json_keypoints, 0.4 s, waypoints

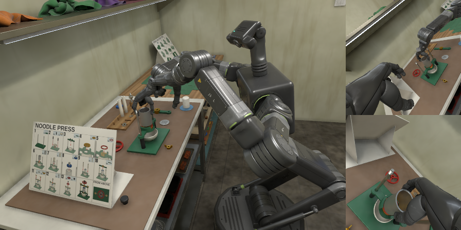R 591 -55 184, 0 0 -100, 100 0 0, 53, tips 15 12 124, 24 81 125, 6 80 125, -10 42 56, -22 41 51. L 440 236 384, 22 -20 -95, -71 64 -30, 66, tips 15 -6 124, 24 -87 125, 7 -88 125, -10 -41 66, -21 -39 60. Base. Camera 352 997 736, 8 -87 -48, -99 -4 -10
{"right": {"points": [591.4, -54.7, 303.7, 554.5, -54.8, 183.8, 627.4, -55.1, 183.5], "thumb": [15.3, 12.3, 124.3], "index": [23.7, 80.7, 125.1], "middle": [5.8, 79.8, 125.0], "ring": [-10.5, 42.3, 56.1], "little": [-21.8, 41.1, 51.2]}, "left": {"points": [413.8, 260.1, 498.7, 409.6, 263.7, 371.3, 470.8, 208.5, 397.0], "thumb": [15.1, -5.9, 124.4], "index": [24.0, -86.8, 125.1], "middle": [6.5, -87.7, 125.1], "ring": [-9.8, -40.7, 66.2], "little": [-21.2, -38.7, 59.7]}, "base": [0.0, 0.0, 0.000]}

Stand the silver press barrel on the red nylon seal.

{"right": {"points": [591.8, -55.6, 292.9, 562.8, -55.6, 172.9, 621.0, -55.8, 172.9], "thumb": [15.4, 31.3, 122.3], "index": [22.8, 72.0, 124.2], "middle": [5.9, 70.1, 123.0], "ring": [-10.7, 42.3, 56.1], "little": [-21.7, 41.8, 51.3]}, "left": {"points": [413.9, 259.6, 498.8, 409.4, 263.6, 371.3, 471.1, 208.0, 397.0], "thumb": [14.8, -5.6, 124.4], "index": [23.9, -87.0, 125.1], "middle": [6.5, -88.5, 125.0], "little": [-21.0, -38.6, 59.8]}, "base": [-0.2, 0.4, 0.000]}
